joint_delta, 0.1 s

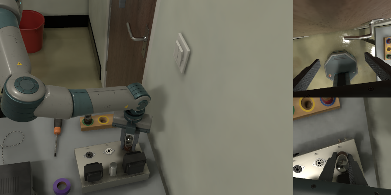R joints 51 82 -66 97 83 -76 -53, 474 -615 71, 0 0 -100, 93 -38 0, 31. L joints 108 5 -84 93 -72 96 -90, 515 -96 383, 0 0 -100, 0 -100 0, 128. Torso joints 707. Camera 225 -1294 1063, 27 65 -71, 96 -25 14

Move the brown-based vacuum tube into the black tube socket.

R514509512513508474503490 L500503501507500499503500
